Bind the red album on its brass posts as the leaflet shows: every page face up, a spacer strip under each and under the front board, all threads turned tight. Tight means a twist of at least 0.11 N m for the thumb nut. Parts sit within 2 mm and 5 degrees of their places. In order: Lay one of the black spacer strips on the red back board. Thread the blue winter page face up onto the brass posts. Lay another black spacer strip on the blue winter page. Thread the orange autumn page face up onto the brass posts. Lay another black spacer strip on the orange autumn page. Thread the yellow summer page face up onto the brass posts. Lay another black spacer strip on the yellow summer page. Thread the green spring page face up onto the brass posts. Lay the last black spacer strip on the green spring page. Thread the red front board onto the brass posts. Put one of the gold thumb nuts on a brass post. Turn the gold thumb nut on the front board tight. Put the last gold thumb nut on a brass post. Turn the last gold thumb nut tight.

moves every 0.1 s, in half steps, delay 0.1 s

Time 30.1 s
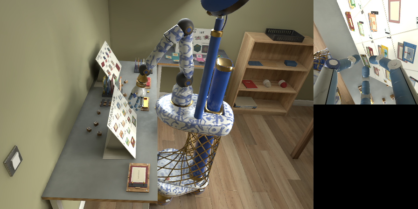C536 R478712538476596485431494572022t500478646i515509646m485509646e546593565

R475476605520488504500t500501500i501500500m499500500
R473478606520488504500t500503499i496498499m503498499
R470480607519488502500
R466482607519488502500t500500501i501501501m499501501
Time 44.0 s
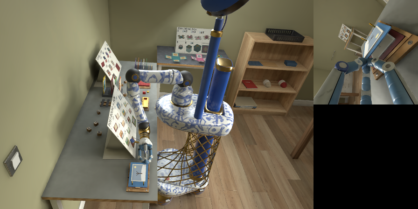C536 R502755462510525404499597525000t500493646i506505646m495505647e477665547

R501514503513500501500
R499512502513500501500
R499510502509500500500t500521487
R499506502504500500500t500515491i483489487m517488486
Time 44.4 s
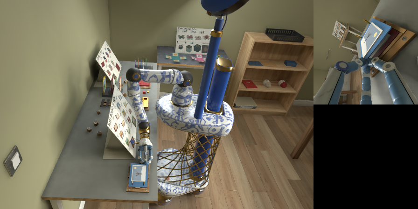C536 R502758462510533406499594533000t500493646i505505646m495505647e477662545

R500502500t500502497i497496496m503496495
Rt500493500i506502500m493502499
Rt500492500i507502500m492502500
Rt500493501i507502501m493502501
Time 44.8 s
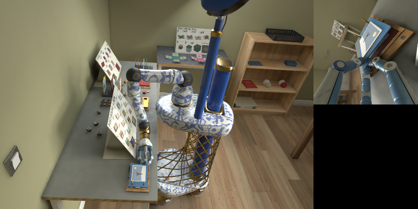C536 R502759463510534406499594534005t500488646i508506645m492506645e478662545

Ri505502502
Rt500500501i504503502
R499500502t500501500
R500500509503500499500i503503501e502488496
R500498515504500500500
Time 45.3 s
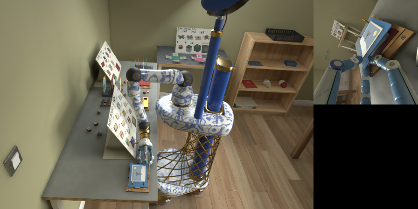C536 R502759463510534407499594534014t500484647i513506646m487508646e478662545

R499498522504500500500i502503501
R500492524506500501500
R501470527513500501500i499500500
R499450526518498499500i498499499
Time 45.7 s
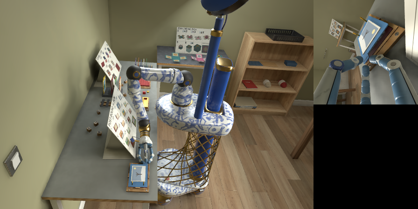C536 R502758467510538408499593538016t500485646i515509647m486508646e478658545

R501438527522498499500
R500436524522500499500
R501448518517500501500
R501466512513498501500
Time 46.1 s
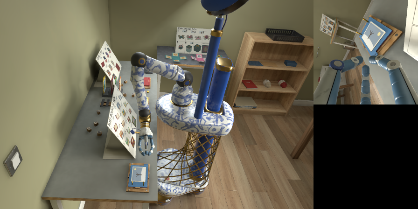C536 R502746473510551415499586551015t500485646i514508647m486508646e486636548

R499484506
R499494502
hold
hold
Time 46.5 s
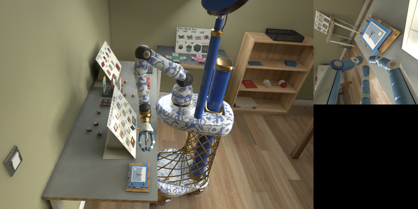C536 R502742475510556418498583556015t500485646i514508647m486508646e490629550

hold
Rt500490503i508504503m492505503
Rt500469507i526515507m473516507
Rt500452504i545526503m455526503
Rt500449498i547527497m453527497
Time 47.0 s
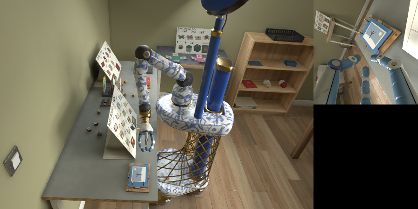C536 R502742475510556418498583556037t500472651i523513650m477513650e490629550

Rt500465494i534519493m467519493
Rt500479494
hold
hold
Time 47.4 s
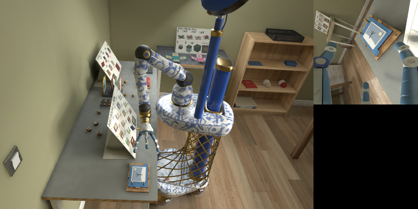C536 R502742475510556418498583556142t500421648i569540648m432539647e490629550

Rt500499500
R501498503t500507500i497499500m503498500
R503492512502496501500t500513500i492496500m508496500
R504482526505492504500t500512500i489494500m511494500
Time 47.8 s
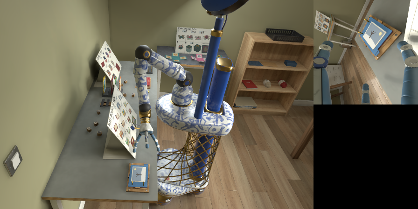C536 R502742475510556418498583556142t500418647i570540647m430540646e490629550

R503472547505486509500t500510500i490494500m510494500
R500464564506482511500t500507500i490494500m510494500
R496458579509478515500t500505500i490494500m510494500
R491458590510474517500t500505500i490494500m510494500
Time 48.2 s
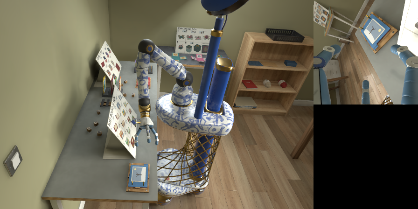C536 R503736485514560421488580558116t500433647i557533647m443533647e495620556

R484462596510474517500t500506500i490494500m510494500
R478468600510474517500t500507500i490494500m510494500
R473474600511474516500t500508500i490494500m510494499
R470478598512476516500t500509500i490494495m510494495
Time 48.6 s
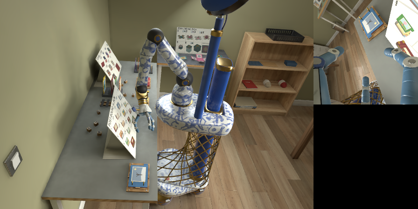C536 R500728503518566427469574560095t500439647i546527647m454526647e507608566

R467482599512476516500t500509500i490494491m510494491
R469484600511476516500t500509500i489494487m511494488
R471486601511476516500t500510496i490495490m510494490
R474488602511476516500t500511492i497498495m503498495
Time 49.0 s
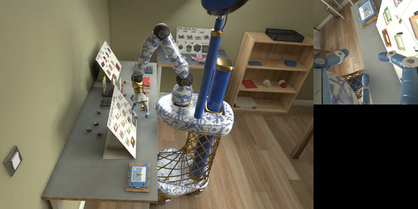C536 R493723527521575437447563558063t500452647i531518638m469517638e515603571

R479490602512478516500t500512488i497498498m503499498
R482494604512478516500t500512490m502499500
R486496605513476515500t500508497i497498499m503498499
R485496607513476515500t500503502i491495496m509495496
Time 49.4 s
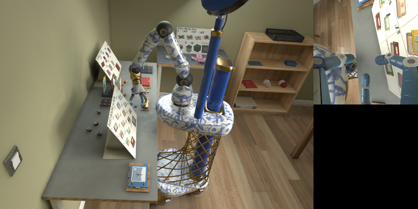C536 R488721550521582447431551552045t500467635i526515633m475515633e519601576

R484500605513478515500t500496502i499500500m500500501
R482506604515476515500t500500497m498501501
R475514601515476515500t500502496
R467518599515476515500t500500498i501500500m499500500
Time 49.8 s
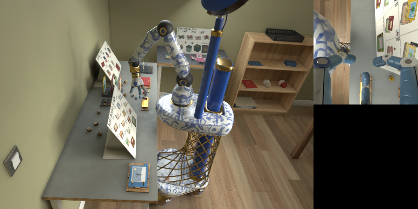C536 R485721570519588457420539544038t500468636i521512631m479512632e519602580

R459526593515476515500t500504498i493496497m507496497
R449532587517476516500t500502499i501500500m500501500
R440540576518476514500i502501501
R432546564518476514500
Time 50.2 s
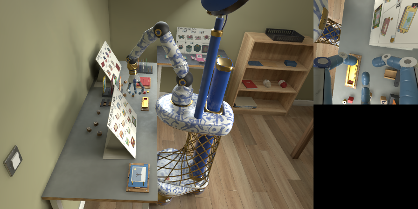C536 R476727594515595471408524530033t500472632i520512631m480512631e513606586

R425552550517476516500m498501501
R419556539517476516500
R415558528518478514500
R415558519518480514500
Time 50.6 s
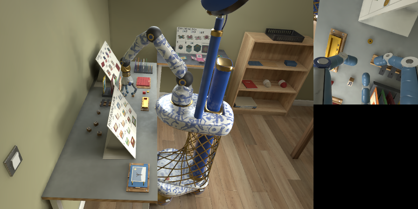C536 R460738606510598485402512515039t500472632i524514632m476514633e502615589

R423552512516482514500
R436544507515484511500
R453532501509490509500
R470520500506494507500
